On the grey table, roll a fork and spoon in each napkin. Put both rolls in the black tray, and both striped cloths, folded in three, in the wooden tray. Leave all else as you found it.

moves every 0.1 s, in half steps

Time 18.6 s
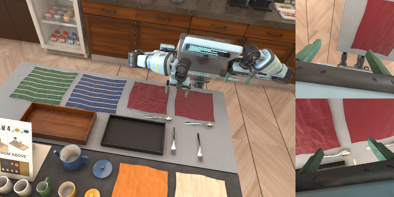C547 R560719468500600501599500488110e495686505 L648697482500600499401500512110e715680487

R499498496500504500500 L498502494500504500500
R499498491500510500495 L498504487500508500494
R496498483500516500500 L497508475500512500500e497504495
R495496479500524500494 L495510467500518500494e494506492
R493494476500530500500 L490514461500524500500e488510486
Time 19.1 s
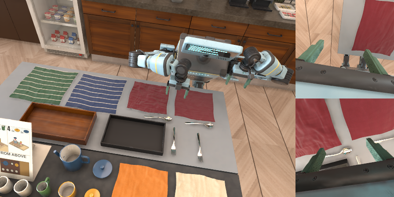C547 R559719465500600501597500476100e496685504 L647699477500600499402500521098e714682486

R492494471500532500496 L488516457500526500494e486514483
R492496471500532500500 L487518456500526500500e485516481
R492494471500532500496 L485518457500526500494e483514482
R492494471498532501500 L485518460500526500500
R494496473498532501495 L484518462500524500494
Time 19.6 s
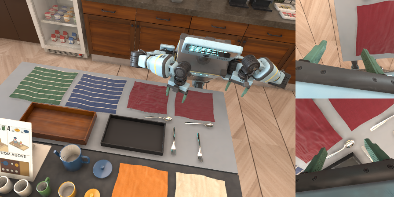C547 R557717457500600501585500447092e499684503 L643704465500600500411500545086e709686481

R495496472499532498500 L482520464500524500500
R494496473499532498496 L481522465500526500495
R494498473500532500500 L480520468500526500500
R494498473500532500496 L480520470500526500494
R495500475500532500500e512490497 L479522473498526501500e485502493
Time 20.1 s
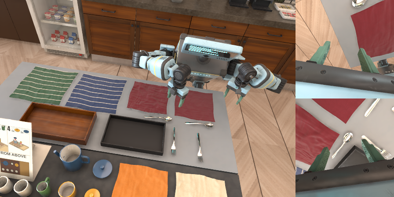C547 R555716449500600500565500424079e502683501 L638709455500600501424500566069e703690476

R495500475500532500495 L479524473498526501497e486490497
R495498475498532501500 L479522476500526500500e484498494
R494500473498532501495 L474524476500526500496
R494502473500532500500 L471526476500524500500
R495502475500532500495 L471524479498524501496
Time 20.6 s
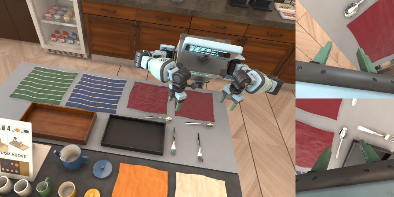C547 R553716442500600500538500408069e505682499 L631716448500600501443500582062e698691473

R494502477500534500500 L468526481498526501500
R493502476500534500495 L463528482500526500497
R495502475500532500500 L460528481500524500500
R496502476499532498495 L459530482500526500496
R494502477499532498500 L458530485500526500500e466502492
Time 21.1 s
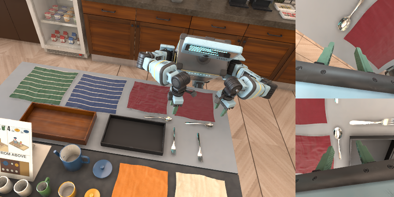C547 R552717435500600500507500400054e509682497 L621723443500600500465500594051e689695469

R493502476500532500496 L454530486498524501497e463488496
R496502476498532501500 L452530487498524501500e459496494
R496504476498532501495 L450534488500526500496e457514491
R494504477500532500500 L449534489500526500500e456516492
R495506479500532500496 L448532492500524500497e455512494
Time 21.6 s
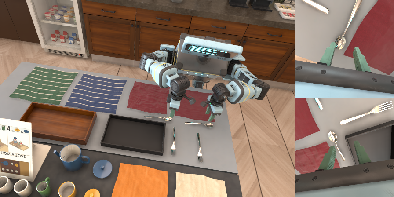C547 R550718429500600500476500403045e514682494 L607732440500600500489500599044e677696467

R496504481500528500500 L451530495498522501500
R498504482500524500500 L456528496498520501500
R497502488500520500500 L469520497501516502500
R497502492500512500500 L479512497500510500500
R499502496 L490506500
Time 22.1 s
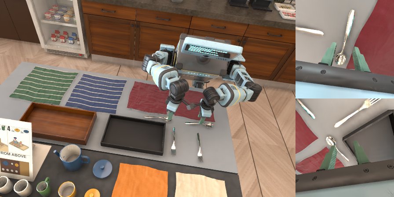C547 R549719425500600500456500410041e517683492 L597739438500600500506500600041e667699466

R499502498500502500500
R500500500
hold
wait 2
L500502500500500500497
L500506500
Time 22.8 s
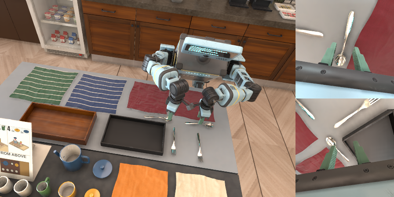C547 R550719425500600500455500411041e517683492 L597739439500600500506500600041e667700466

L500510500
L500512500
L500512500
L500512500
L500510500
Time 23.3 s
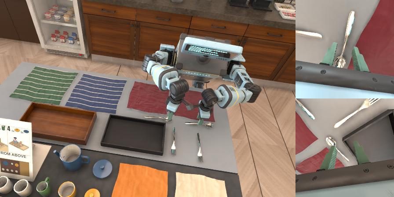C547 R550719425500600500455500411041e517683492 L597742439500600500506500600038e668701466

L500510500500500500497
L500512500
L500512500
L500512500
L500512500
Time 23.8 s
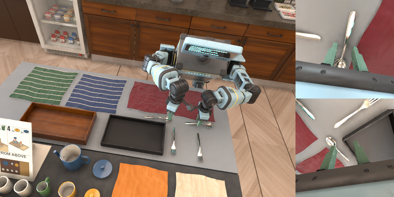C547 R549719425500600500455500411041e517683492 L596745438500600500506500600035e668703465

L500512500
L500510500
L500510500500500500497
L502512499
L502512499
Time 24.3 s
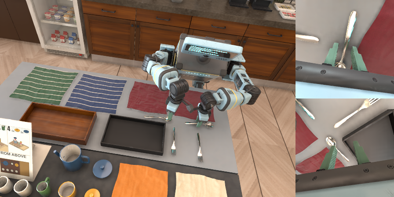C547 R549719425500600500455500411041e517683492 L597749438500600500506500600032e668705465

L500512500
L498510501
L500510500
L500500500500500500497
hold
